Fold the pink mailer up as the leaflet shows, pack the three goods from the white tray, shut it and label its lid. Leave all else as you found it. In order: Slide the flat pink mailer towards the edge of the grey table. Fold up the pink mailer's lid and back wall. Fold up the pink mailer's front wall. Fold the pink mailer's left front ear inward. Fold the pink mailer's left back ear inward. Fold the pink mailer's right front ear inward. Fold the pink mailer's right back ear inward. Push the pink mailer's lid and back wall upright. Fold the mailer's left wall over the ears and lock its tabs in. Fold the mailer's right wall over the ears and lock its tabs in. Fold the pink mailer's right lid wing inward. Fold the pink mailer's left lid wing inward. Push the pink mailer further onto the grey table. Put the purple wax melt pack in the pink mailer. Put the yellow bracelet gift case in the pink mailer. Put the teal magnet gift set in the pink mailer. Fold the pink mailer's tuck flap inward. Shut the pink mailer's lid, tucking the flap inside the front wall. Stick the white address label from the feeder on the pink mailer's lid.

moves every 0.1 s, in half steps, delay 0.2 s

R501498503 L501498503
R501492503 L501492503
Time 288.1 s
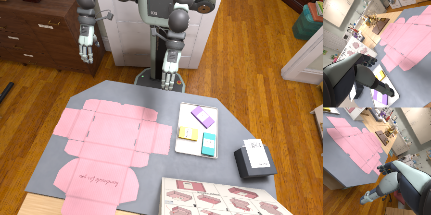C562 R434642390500600500482500402081t513490603i518589604m503590605r489590602e471556461 L513634352500600499518501598081t513510603i518411604m503411605r489410602e554560433

R502480501e499482497 L501480503e499484497
R501468503e499468495 L501468503e499468495
R501466503e498466492 L501466503e499466495
R501478503e499478495 L501478503e499480495
Le498494496
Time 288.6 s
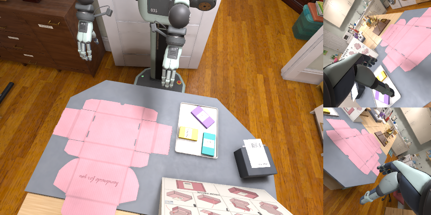C562 R434637390500600500482500402081t513490603i518589604m503590605r489590602e471552462 L513629352500600499518501598081t513510603i518411604m503411605r489410602e554556433

hold
hold
hold
hold
B502498500
B510492500
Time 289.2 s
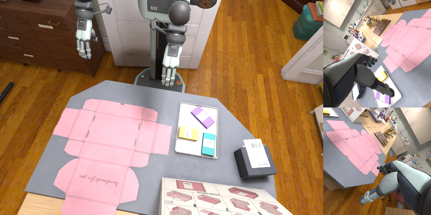C562 R434635390500600500482500402081t513490603i518589604m503590605r489590602e471549461 L513627352500600499518501598081t513510603i518411604m503411605r489410602e554553433

B521482501
B532473501
B539467501
B543464501
B543464501
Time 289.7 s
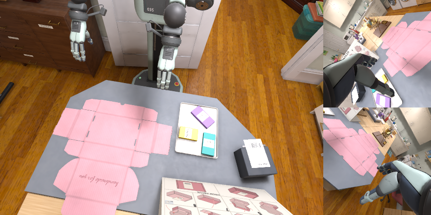C562 R427635384499600499482499402081t513490603i518589604m503590605r489590602e463549454 L506627346499600499518501598081t513510603i518411604m503411605r489410602e545553426

L508496507 B539467501
B532473501
B521483501
B510492500
hold
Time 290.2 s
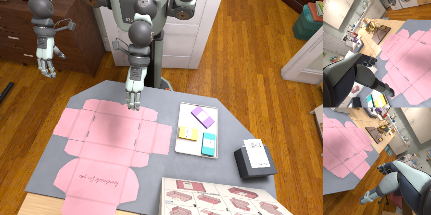C562 R403636364501600500483500402081t513490603i518589604m503590605r489590602e441549436 L482628326501600500517500598081t513510603i518411604m503411605r489410602e524553408

hold
hold
hold
hold
hold
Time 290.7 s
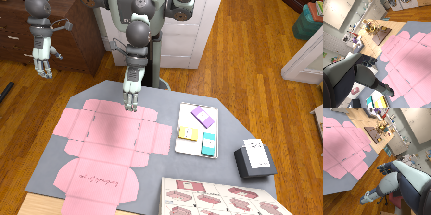C562 R403635363500600499483499401081t513490603i518589604m503590605r489590602e439549434 L482627325500600499517501598081t513510603i518411604m503411605r489410602e522553406

hold
hold
hold
L548514532505500499500
L592530562513500498500
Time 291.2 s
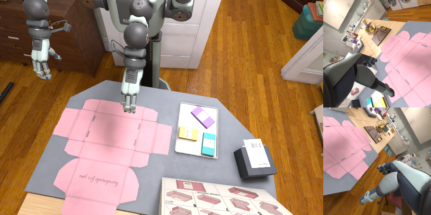C562 R402635362500600500483500402081t513490603i518589604m503590605r489590602e439549434 L481627324500600499517501598081t513510603i518411604m503411605r489410602e522553406

L608534573515500497500
L610532574515500497500
L611534575517498498500
L599532568515498497500
L559520543511500497500
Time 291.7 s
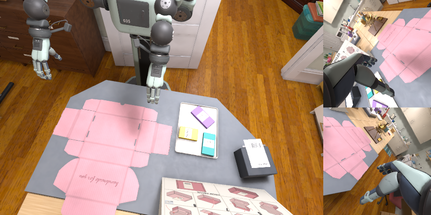C562 R402635362500600500483500401081t513490603i518589604m503590605r489590602e439549434 L500634337502600508517492598081t513510603i518411604m503410605r489410602e538549414

L517506514
hold
hold
hold
hold
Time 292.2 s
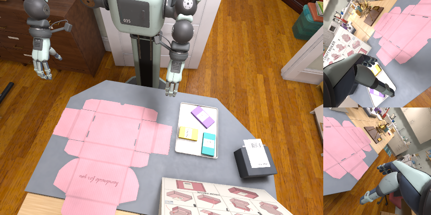C562 R402635362500600500483500402081t513490603i518589604m503590605r489590602e439549434 L517640349503598517517482597081t513510603i518411604m503410605r489410602e548549419

L501496505e508502498
L501496505e513504498
Le506504497
hold
hold
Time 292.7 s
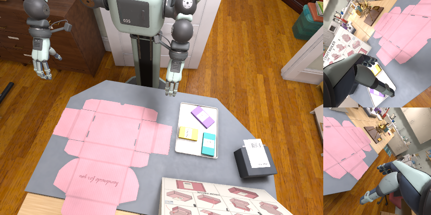C562 R402635362500600500483500402081t513490603i518589604m503590605r489590602e439549434 L517639350503598517517482597081t513510603i518411604m503410605r489410602e549549419

R501500503
R503506502501500498500
R506516501504498498500e481498494
R512526500506496497500e465496494
R519536499507494495500e457498491 L499498502
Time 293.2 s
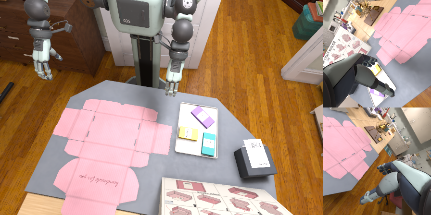C562 R403636362501600500483500401081t513490603i518589604m503590605r489590602e439549433 L517639350503598517517482597081t513510603i518411604m503410605r489410602e549549419

R527542497508492493500e446500490
R536542498508490493500e437502489
R545540498508490493500e428504489
R549534498507490492500e422510492
R551526499505488491500e414516493
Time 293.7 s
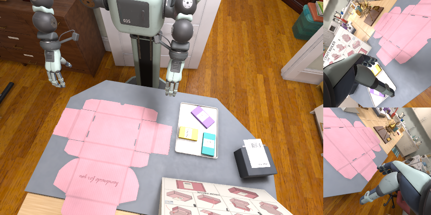C562 R410647361506599508490509401081t513490603i518589604m503590605r489590602e426549431 L517639349503598517517482597081t513510603i518411604m503410605r489410602e549549419

R541516500505490496500e413522494
R523506504505494503500e418526495
R510498506506498506500e419532497
R498490508505502507500e424534500
R490480510503504506500e429536503
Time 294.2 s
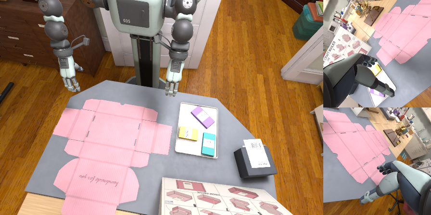C562 R421652361508599515498515401081t513490603i518589604m503590605r489590602e403554430 L517639349503598517517482597081t513510603i518411604m503410605r489410602e549549419

R482472511501506505500e433538505
R477470512501508505500e439540506
R471470514501510505500e448538510
R468472516502510504500e457534510
R469474517501508503500e462530510
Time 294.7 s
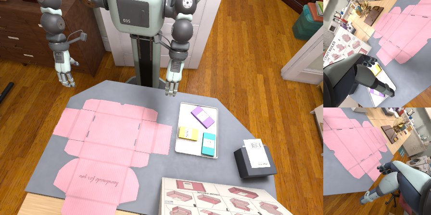C562 R416646363504599516492517402081t513490603i518589604m503590605r489590602e383564432 L517639350503598518517482597081t513510603i518411604m503410605r489410602e549549419

R472478516501508503500e470524508
R479484513501506503500e481518505
R485488510501504503500e489512503
Re496506500
R501496503500502500500
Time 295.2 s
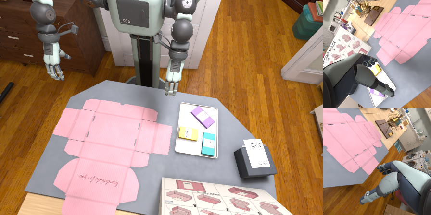C562 R408640367503599517485517403081t513490603i518589604m503590605r489590602e373571435 L516639350503598518517482597081t513510603i518411604m503410605r489410602e549549419

hold
hold
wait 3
R502498504
hold
hold
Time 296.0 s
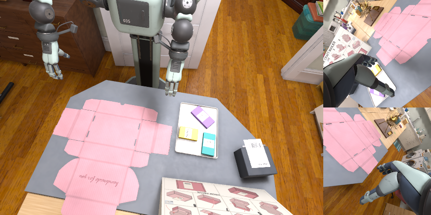C562 R408640367503598517483517403081t513490603i518589604m503590605r489590602e373572435 L517639349503598518517482597081t513510603i518411604m503410605r489410602e549549419

R493520432t500501500i500499500m500499500r500499500 L481520432t500499500i500501500m500501500r500501500
R484544362t500504501i500496501m500495500r500495500 L462542365497500501500t500496501i500504501m500505500r500505500
R483562340500500500500t500508501i500492501m500492500r500492500 L458560344t500492501i500508501m500508500r500508500
R484566355t500510501i500490501m500489500r500490500 L462564356499502502500t500490501i500510501m500511500r500510500
R487566382497500501500t500511500i500489500m500489500r500489500 L468564383t500489500i500511500m500511500r500511500
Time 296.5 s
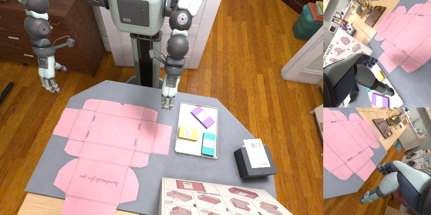C562 R406645349503598517483518403081t513492604i518586605m503587605r490587602e378573425 L512645331503599517516483597081t513508604i518414605m503413605r490413602e543554405

R489564406495500501500t500511500i500490500m500489500r500489500 L475562407t500489500i500510500m500511500r500511500
R491566423i500497500m500498500r500494500 L479566424i500503500m500502500r500506500
R490574432t500501500m500499500r500499500 L484574431t500499500m500501500r500501500
R491582444497500501500t500502500i500498500m500498500r500499500 L488584440497500501500t500498500i500502500m500502500r500501500
R493580459t500509500i500495500r500498500 L492584454t500491500i500505500r500502500
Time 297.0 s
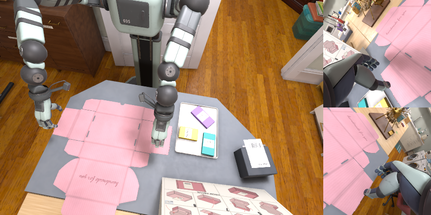C562 R402664319503599516483517403055t513507604i518573606m503574605r490573602e392587401 L505664301503599517517483597055t513493604i518427606m503426605r490427602e530576380

R498548483t501521498i500489500m500494500 L494550478t501479498i500511500m500506500
R500514500t499500500i500499500m500498500 L498514499497500501500t499500500i500501500m500502500
Rt500494500 Lt500506500
hold
hold
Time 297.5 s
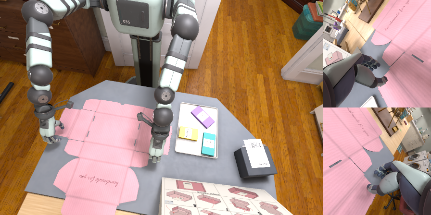C562 R401678311502599516483516403039t513517604i518567606m503570605r490571602e398600393 L503678293503599516517484597040t513483604i518433606m503430605r490429602e525593372

Rt500498500 Lt500502500
R501502498 L501502498
L500502500
L501500503
R500498504
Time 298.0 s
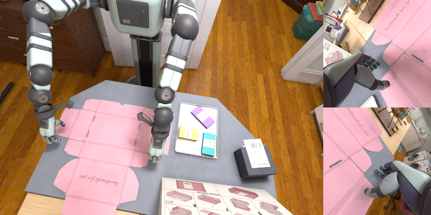C562 R401678311502599516483516403050t513508605i518571606m503570605r490571602e398600393 L503678292503599516517484597050t513492605i518429606m503430605r490429602e525593372

hold
hold
R500528507 L504528505
R501552510 L509552508
R501546514 L509546512
R501524522e485516503 L509524521
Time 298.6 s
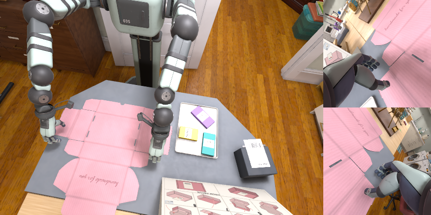C562 R401681311502599515483516403050t513508605i518571606m503570605r490571602e398602393 L503681293503599515517484597050t513492605i518429606m503430605r490429602e525595371

R506512545 L509508540
R510512568 L511506562
R513512586i500494500 L516506581i500502500
R516510601i500493500 L519506596i500503500
R519510612i500492500 L522506607
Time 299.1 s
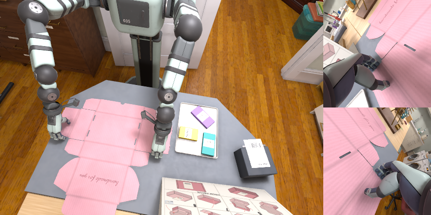C562 R402686319502599513483513402052t513508605i518575605m503571605r490571602e391601396 L506687300502599514517485597051t513492605i518427605m503429605r490429602e528592372

R519510619i500493500e452484544 L524506615i500504500e536456525
R520510622e457490542 L525506618
R519508619e464492539 L524506615
R519508612 L524506608
R517508599m500499501 L521506600
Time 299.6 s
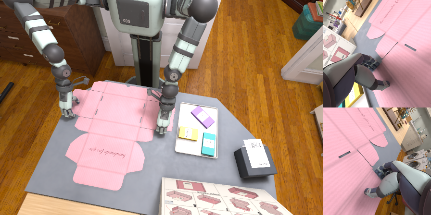C562 R407686347502599513483513402050t513508605i518570605m503571605r490571602e377594409 L511687328502599514517486598050t513492605i518429605m503429605r490429602e537578379

R514508584505500499500i500499501m500498501 L517506583
R511508566 L513506565
R508508551i500500501 L511506550
R507508541i500499500 L510506538
R503508527 L508506523
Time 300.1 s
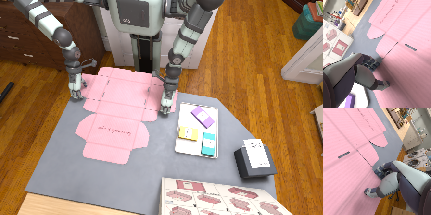C562 R411686369503599513483513402050t513508605i518570606m503571605r490571602e371592417 L515687351502599514518486597050t513492605i518430605m503429605r490429602e542572384

Ri500496500 L505506512m500501501
Ri500495500
R500508509
hold
R499490502i500495500 L502488504503502499500
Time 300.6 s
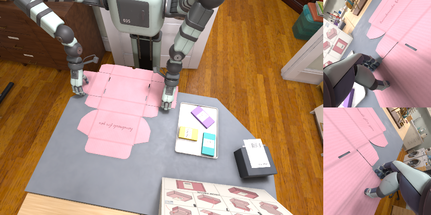C562 R412686374503599513483513402051t513508605i518572606m503570606r490571602e370592418 L515687355502599514518486597050t513492605i518430605m504429605r490429602e543571385

R497458489505500499500 L503454499502506501500m499502501
R494444462496500486500i500499500m500500499e483492534 L499440497496522511500i500499500m500501500
R491464435487500470500i500502500m500501500e457530547 L498458508489548524500m500500499
R487484403482502460500i500503500e460554530 L498478515484566532500i500498500
R486494368478502458500m500501500 L496488519482572536500
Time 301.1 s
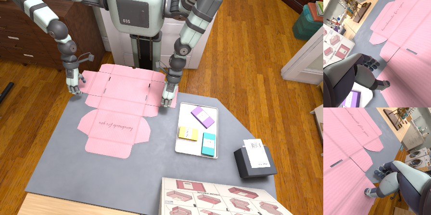C562 R411679368510599512484514402048t513508605i518567606m503570605r490571602e369589422 L515679355498599512531489595049t513492605i518431605m503430606r490429602e549566391

R487498345479502456500 L494492522482572536500m500499500
R488500336479500456500 L489494528482572536500
R491500343478500458500 L486494533483568534500
R497500365480502463500 L486496536485560531500
R500500378481502464500 L487498539486556529500
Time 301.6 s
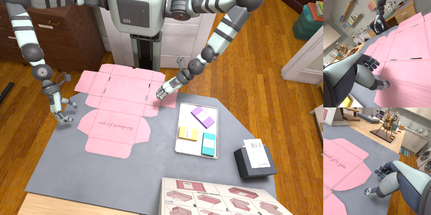C562 R409677329549587495486502401050t513508605i518570606m503571605r490571602e366603418 L512676361471596506581521555050t513492605i518429605m503429605r490429602e581582400

R506500400483502465500 L480500546488550525500
R512502422484502468500 L472500553489542519500
R514502435484502468500 L465500565490538517500
R524514458485502473500 L443502599492540518500
R535528479489502480500 L421502634490544522500e467528453
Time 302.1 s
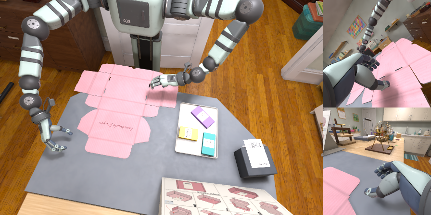C562 R410676299574566483485492402050t513508605i518570606m503571605r490571602e380622401 L505676373454588512589545509050t513492605i518429605m503429605r490429602e584591397

R530528492494502487500 L422502637489544524500
R521522500 L435506615490542522500
R511512501 L460530569494532515500
R505504503500500500500 L485554526498518508500
R502498504 L497558505
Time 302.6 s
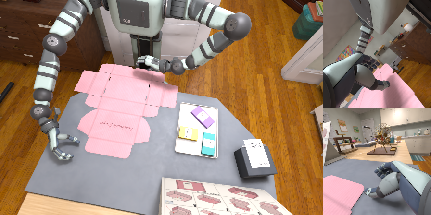C562 R417682294581554479482488402050t513508605i518570606m503571605r490571602e393638396 L486677405445580524574560470050t513492605i518429605m503429605r490429602e574599384

R504496505 L502548501499500502500
R517496503 L501528503
R532496500 L501510503
R550496497 L500498500t500501500
R556498495 L500492500
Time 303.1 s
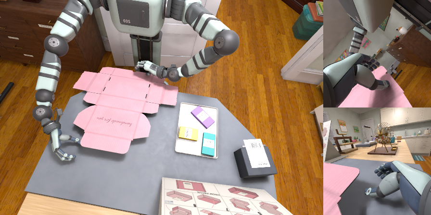C562 R420683293581554479482488402050t513508605i518570606m503571605r490571602e394638396 L485689406444579526571562466049t513491605i518429605m503429605r490429602e567611377

R539498497 L501472503
R513498501 L499452497499498497500t499502500
L485454457496492484500t500501500
L467472412493482468500
L457486395491472456500
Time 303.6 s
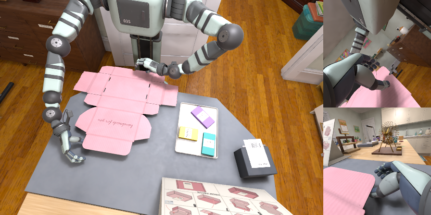C562 R429683292581554479483488402050t513508605i518570606m503571605r490571602e397638394 L485682404446580525573560467050t513492605i518429605m503429605r490429602e569605379

L455494401489466447500
L459500419485462441500
L462504437483460437500
L473512462488472456500
L485522482493486480500
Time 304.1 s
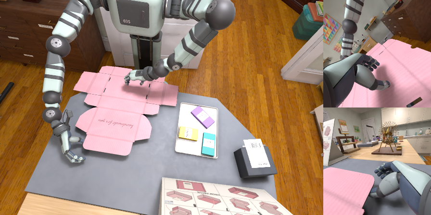C562 R429683292581554479483488402050t513508605i518570606m503571605r490571602e397638394 L476680377485599505598515490051t513492605i518429605m503429605r490429602e552584379

L498538492
L503548495500498500500
L501534498
L502516501t500499500
hold
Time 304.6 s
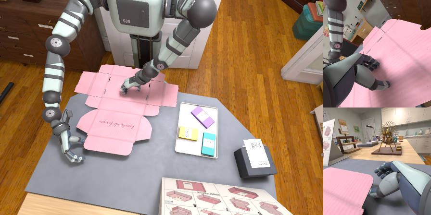C562 R429683292581554479482488402050t512508605i518570606m503571605r490571602e397638394 L473688372499600500600501500052t513494604i518429605m504430605r490429602e537582377

Lt499497500
Lt499496500m500499501
Rt501500500
R502496504 Lt498495500
Lm500498501
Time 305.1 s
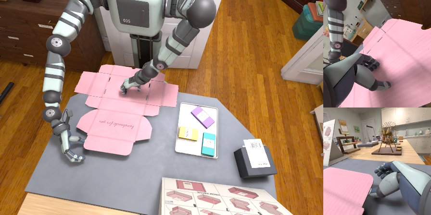C562 R428683292581554479482488402050t512508604i518570606m503571605r490571602e398638394 L472688372499600500600501500052t513495604i518430605m503430605r490429602e536582376

Lt498494500
hold
Lt498493501m500498502
hold
R507488504t502499500 Lt498495501i500497501m500495502r500498500
R518468505500498500500 L505518503i500498500
R522440510500494500500 Lt497495500m499494501
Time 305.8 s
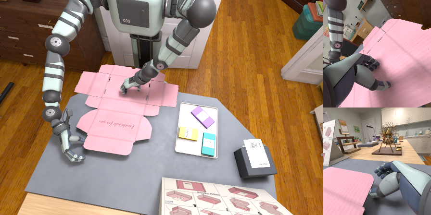C562 R429682292581554479483488402049t512508604i518570606m503571605r490571602e397637394 L472688372499600500600501500052t513494605i518429605m504430605r490429602e536582376

R521416519500490500500 Lm499493501
R518402529502484501500e460430514
R518394540506476501500e466430515 Lm500492501e503520490
R520392553509470500500
R520398566509470500500 Lt497495499
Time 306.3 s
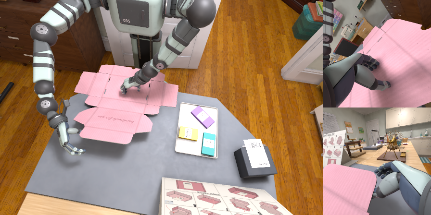C562 R433665297583554485490488401050t512507604i518570606m503571605r490571602e387624397 L473688372500600500600500500053t513494605i518427605m503430605r490427602e536582376

R518406577511474501500 Lm500492501
R516420590513480501500
R517428604511486501500t501500500 L503518502m500491502
R520438622506490501500 Lt497496500
R520454615504492500500t501500500e450474571 Li500501500
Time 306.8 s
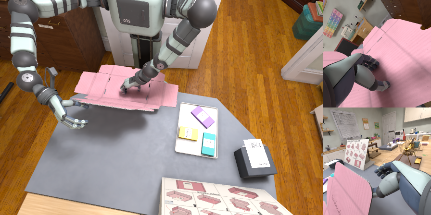C562 R439639317583555510515497401050t513508604i518570606m503571605r490571602e377604406 L473688372499600500600501500053t513493604i518427605m503429605r490427602e537582376

R513474574e471492543
R503498506502496501500 Lt497497500m501491502
R490528425502496501500 Li500501500m501490502
R481552381501496498500t500499500 Lt497497501
R481562383
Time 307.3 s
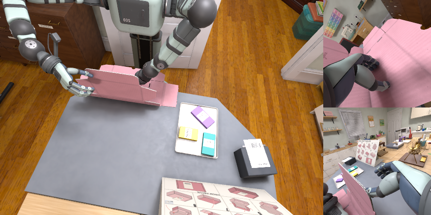C562 R442628339582555517520500402049t514509604i518570606m503571605r490571602e367597419 L473688372499600499600501500053t513493604i518427605m503429605r490427602e537582376

R481566400t499499500 L503516502m501489502
R485564422499500502500 L508500502m500489502
R488564436t499499500 L515482502t496498500
R494550455 L532470497500492500500t500501499
R500524484 L564472488500470500500t502503500m499505499
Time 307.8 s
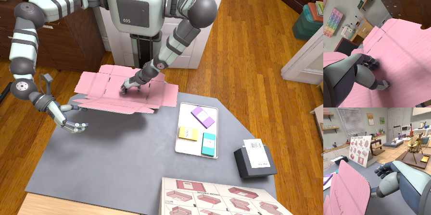C562 R437644310582554519523501403050t513508605i518570606m503571605r490571602e386609398 L473687371500600500600500500053t511491605i518428605m504424606r490427602e537582377

L604482479500452500500m500508498
L643490467500444500500t502502500m500508498
L656496460500442500500m500505499
L644498462500442500500e607508566
L609504470499450497500e574510552
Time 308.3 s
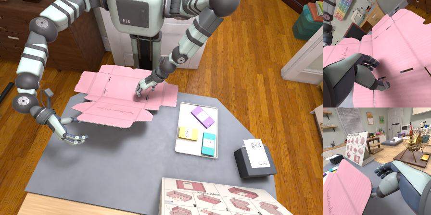C562 R436651304582555519522500403050t513508605i518570606m503571605r490571602e395616393 L496682366500600500595500532055t512494605i518428605m504425605r490427602e558576386

L564512486499470497500
L528524495501486498500
L512540500
L505540499
L503522502498500499500
